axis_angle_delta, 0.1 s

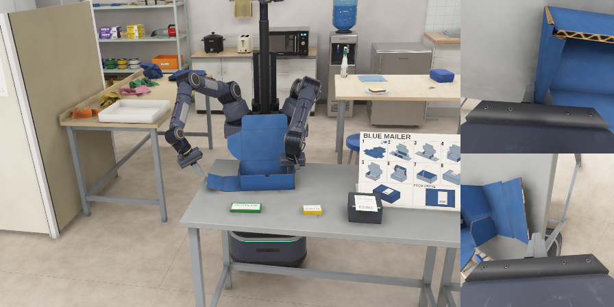R 567 -306 37, -3 47 -88, 6 -88 -47, 0. L 548 114 25, -41 -2 -91, 6 -100 -1, 9. Base. Camera 2391 0 912, -92 -8 -39, -7 100 -5

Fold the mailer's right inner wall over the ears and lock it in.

right position: 0.0 0.0 -0.8; rotation: -0.73 -0.22 -0.65 0.3; gripper: 0.0
left position: -0.7 0.0 -1.0; rotation: 0.04 1.00 0.07 4.0; gripper: 0.9
base: 0.0 0.0 0.0
